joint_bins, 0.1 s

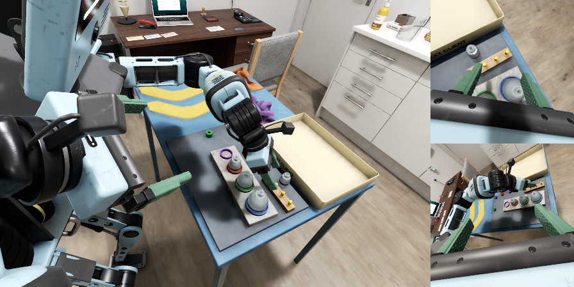R joints 121 57 -19 142 -73 88 74, 317 -167 420, 58 64 -50, 49 -77 -41, 110. L joints 117 16 -83 95 -121 78 59, 595 -19 138, 52 -20 -83, -37 -93 0, 70. Torso joints 362. Base. Camera 356 -393 638, 12 70 -70, 99 -11 7

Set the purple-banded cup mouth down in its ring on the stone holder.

127 128 128 128 128 128 128 255 125 129 127 121 121 128 135 155 129 128 128 128
